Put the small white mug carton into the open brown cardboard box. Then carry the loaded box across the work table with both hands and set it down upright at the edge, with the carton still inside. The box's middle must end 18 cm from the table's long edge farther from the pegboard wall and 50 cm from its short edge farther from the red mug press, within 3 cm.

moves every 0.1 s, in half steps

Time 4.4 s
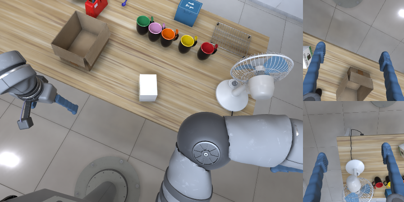C571 R612618243500600500404500527124e534578259 L435661295500600500401500512124e354616295

R500500500500500500460
R499510508499496496460 L505504504499494498500
R496526521497490490460 L515508509499484496500
R491548540492482481500 L528516516499472493500
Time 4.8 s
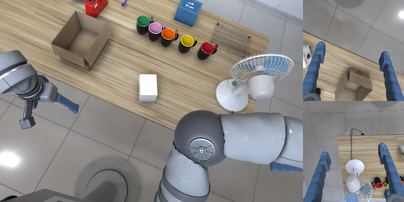C571 R611619244503600500403503524098e533579260 L436662296501600500400501508124e355616295

R489568557488476471460 L538522523500462490500
R487582568486470465471 L546526527500456487500
R485588575486468463500 L549528530500450487500
R487588574486468463500e420666563 L549528530502450486500
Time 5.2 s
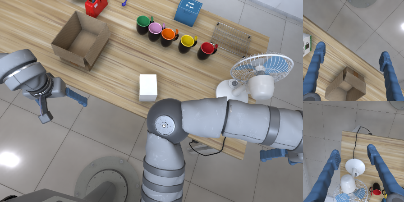C571 R610631254520598494403521509056e522595271 L443665300507600500401507484124e358621298

R487584571487470464500e446702557 L548528529502452486500
R488582570489470466500e472732545 L546528527502454486500
R487584574487468464500e484750525 L548528529499452486500
R485588578487466464500e486748501 L551528529499450486500
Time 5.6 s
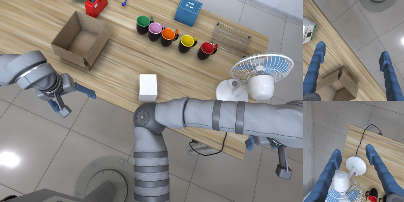C571 R608644265540591492408539492056e515627279 L450670304513599503409513460124e361626300

R483592579486464463500e490744475 L552530531501448484500
R483592579487464464500e503736452 L552530531501448484500
R485586572487468467500e521718436 L552530531501446484500
R486576567489470470500e533688429 L552530531501446484500
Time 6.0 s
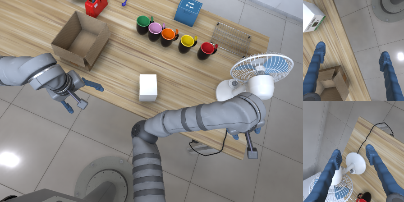C571 R606657277558581494421555473056e514664274 L458674308519598507425519437124e365632303

R489562551492476476500e532644434 L551530533501446484500
R492548539494482482500 L551530533501448484500
L551530533501448484500
L552530531501448484500
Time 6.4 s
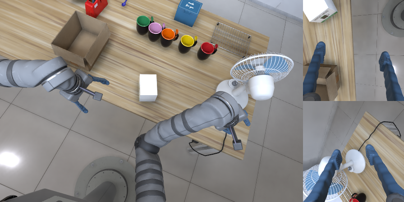C571 R604664283566575497429561464056e518683265 L466679313524596513447524419124e370638305

L552530531501448484500
L550530532501446484500
L550530532499446486500
L550530532500446487500
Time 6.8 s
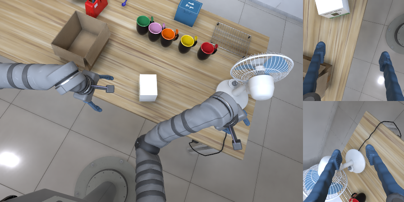C571 R604664283566575497429561464056e519684264 L474683318526594520474527407124e375643306

R500500500 L551530533500448487500e549540510
L551530533502448486500e550536509
L550530532501448484500e546522510
L550530532501446484500e543500510
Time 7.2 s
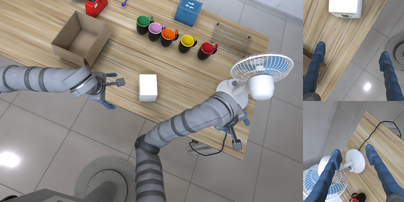C571 R604664283566575497429561464056e519684264 L481687322526593526499527404124e383648308

L550530532501446484500e543484512
L550528532502448486500e545476513
L550528532502448486500e548472513
L550530532501448484500e553470512
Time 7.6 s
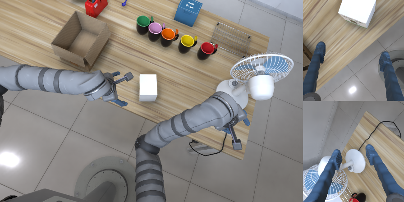C571 R604664283566575497429561464056e519684264 L489692328524591534531526408124e390646310

L549530533501446484500e554468511
L549530533501446484500e559468510
L549528533501446484500e565466508
L549528533501448484500e568466506
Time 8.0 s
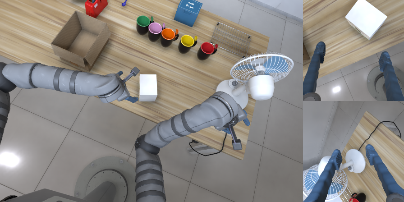C571 R604664283566575497429561464056e519684264 L497697333521589541557523421124e399641311

L547530532501448484500e571466503
L549530530502448486500e574468501
L549530530500448487500e580470499
L549528530499448486500e582480495
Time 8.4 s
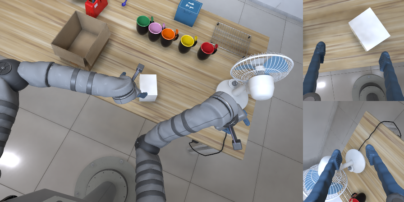C571 R604664283566575497429561464056e519684264 L505702337515588545578518440124e410636312

L547528532499446486500e582484492
L547528532501446484500e583492489
L549530530501448484500e585492485
L549530530502448486500e585502482
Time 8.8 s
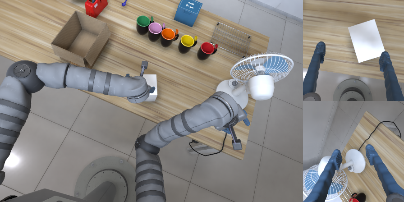C571 R604664283566575497429561464056e519684264 L512706342508587548593511464124e423634310

L547528532502448486500e585506479
L547528532502448486500e586508476
L544526527500452487500e579512474
L540524525500458487500
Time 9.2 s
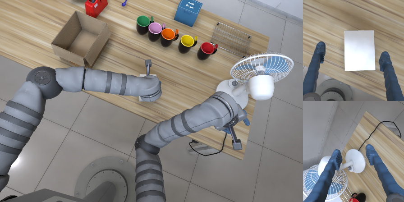C571 R604664283566575497429561464056e519684264 L519711347501587550599504490124e436635306

L532520518500466490500
L524516514501474492500
hold
hold
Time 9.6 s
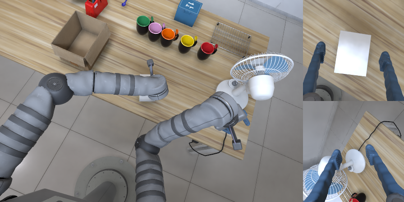C571 R604664283566575497429561464056e519684264 L523713349498587550600500504124e443638303

hold
hold
L502520503
L502540506
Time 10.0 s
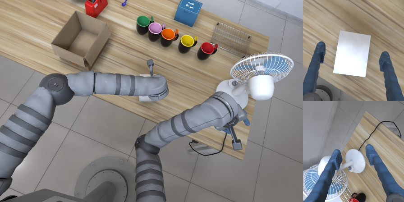C571 R604664283566575497429561464056e519684264 L523714349498587550600500505124e444638303

L502566509
L500580510e514544489
L499584508e517538486
L499578506
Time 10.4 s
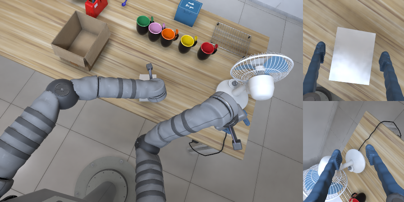C571 R604664283566575497429561464056e519684264 L523725351498587550600500505124e446644301

L500566503
L500550500
L500532500
L500518500
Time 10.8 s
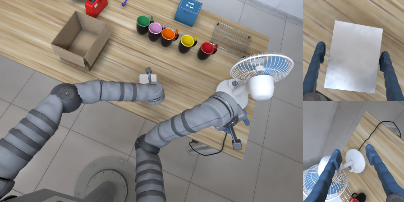C571 R604664283566575497429561464056e519684264 L523733351498587550600500505124e448649300

hold
L500502500500500500460
L500500500500500500460
L500500500500500500460
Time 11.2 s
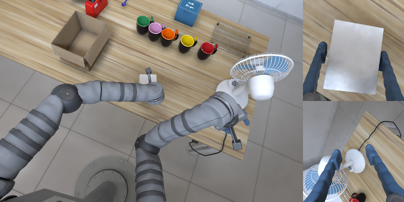C571 R604664283566575497429561464056e519684264 L523734351498587550600500504106e448650300

L500500500500500500460
L500500500500500500460
L500500500500500500490
L500496500500500500490
L500476500500500500490
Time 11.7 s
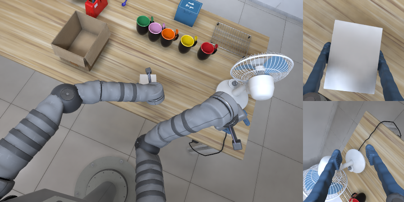C571 R604664283566575497429561464056e519684264 L523734351498587550600500504095e448649300

L500450500
L501422502
L500408500
L502412499
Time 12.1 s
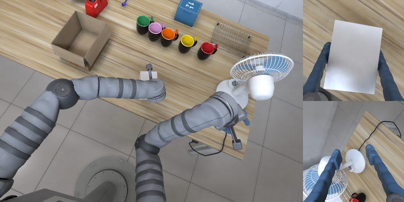C571 R604664283566575497429561464056e519684264 L523723351498587550600500504095e446644301

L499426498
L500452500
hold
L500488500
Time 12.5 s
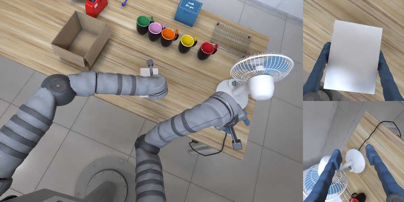C571 R604664283566575497429561464056e519684264 L523716351498587550600500504095e445638302

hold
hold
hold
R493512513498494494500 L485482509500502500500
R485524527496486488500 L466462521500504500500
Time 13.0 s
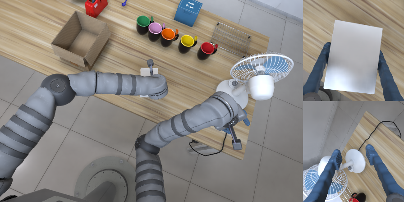C571 R604664283566575497429561464056e519684264 L523716351498587550600500504095e445637302

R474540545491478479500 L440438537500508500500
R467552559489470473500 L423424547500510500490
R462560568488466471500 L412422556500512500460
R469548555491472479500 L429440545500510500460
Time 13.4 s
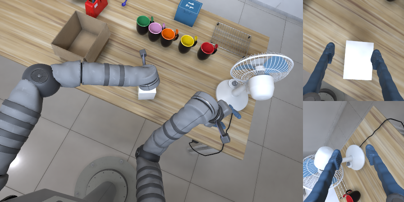C571 R601670290574568502440566454056e521697254 L515707356500586551600500500085e433630307

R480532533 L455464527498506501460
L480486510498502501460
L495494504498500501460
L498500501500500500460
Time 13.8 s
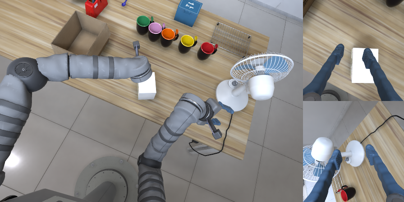C571 R598675295578562507450568447056e523702249 L507701361502587550600500497036e427627309

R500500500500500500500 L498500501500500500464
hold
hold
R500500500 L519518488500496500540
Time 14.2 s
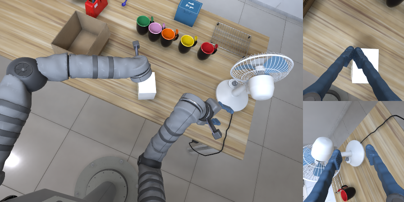C571 R598675295578562507450568447056e523702249 L507701361502587550600500497000e427627309

L538536478500492500540
L560558463500488500540
L569566459500484500540
L563562461500486500540
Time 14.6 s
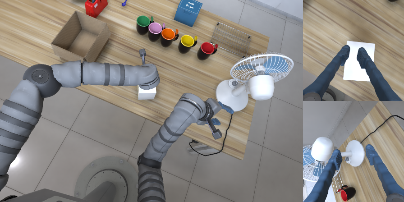C571 R598675295578562507450568447056e523702249 L515709356498587550600500503031e435631306

L553550467500488500540
L532532480500492500540
L517516489502496499540
L506506495502498499540
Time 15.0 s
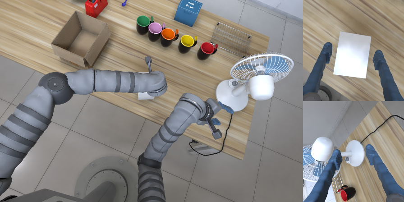C571 R598675295578562507450568447056e523702249 L521714353496587550600500508102e444636303

L503502498500500500528
L502500499500500500500
hold
L500504500
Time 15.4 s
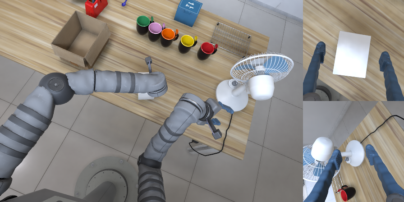C571 R598675295578562507450568447056e523702249 L521714352496587550600500508124e444636303

L500528503
L501556504
L499584506
L501596504
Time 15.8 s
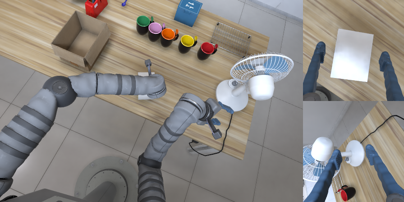C571 R598675295578562507450568447056e523702249 L521722353496587550600500508124e445640302

L500590503
L500574503
L500548500
L500526500500502500500
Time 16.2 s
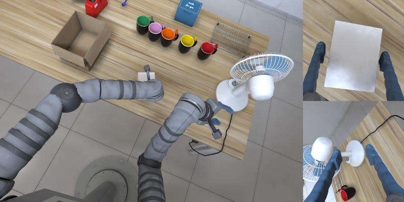C571 R598675295578562507450568447056e523702249 L521733353496587550600500508124e447649300

hold
L500504500500502500460
L500502500500500500460
L500500500500500500460
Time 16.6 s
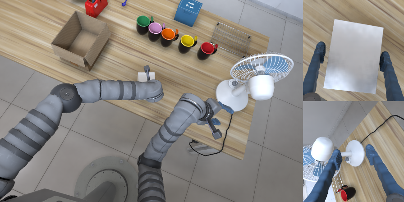C571 R598675295578562507450568447056e523702249 L521734353496587550600500507123e447649300

L500500500
L500500500500500500460
L500500500500500500460
L500496500500500500490
L500476500500500500490
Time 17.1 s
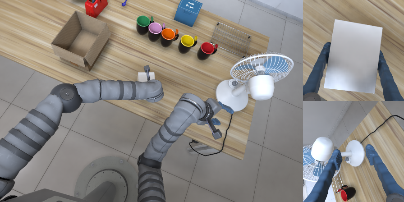C571 R598675295578562507450568447056e523702249 L521733353496587550600500507095e447649300

L500450500500500500490
L501422502
L500408500
L500412500
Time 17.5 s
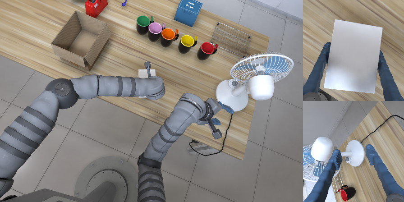C571 R598675295578562507450568447056e523702249 L521723353496587550600500507095e446644301

L500426500
L500452500
hold
L499488498
